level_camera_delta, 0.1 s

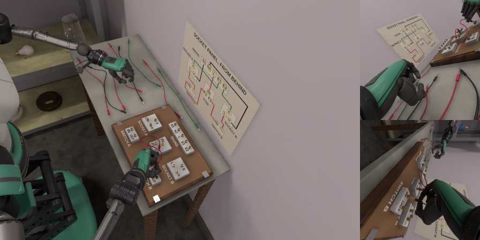R 8 818 382, 71 63 32, -40 -1 92, 0, tips 17 38 106, 19 54 108, 7 45 63, -10 44 56, -22 42 51. L -139 838 772, 54 82 -16, -79 57 23, 6, tips 18 -32 107, 18 -62 108, 6 -44 75, -10 -40 66, -21 -39 60. Base. Camera 900, 8 82 57, 99 -10 0

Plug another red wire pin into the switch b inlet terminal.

R496502497502499506500t500506498i501493496m500500500r500500500l500500500 L500500500500500500499t500500500i500500500m500500500r500500500l500500500 B500500500
